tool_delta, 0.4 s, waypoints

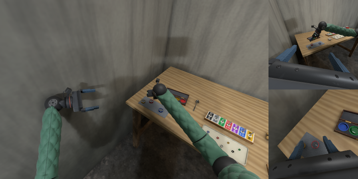R 144 678 733, -8 77 63, 99 0 12, 65. L -235 529 538, 90 19 39, 33 29 -90, 110. Camera 765, 0 65 76, 100 0 0

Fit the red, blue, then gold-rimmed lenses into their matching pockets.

R470499537500500500488 L500500500500500500500
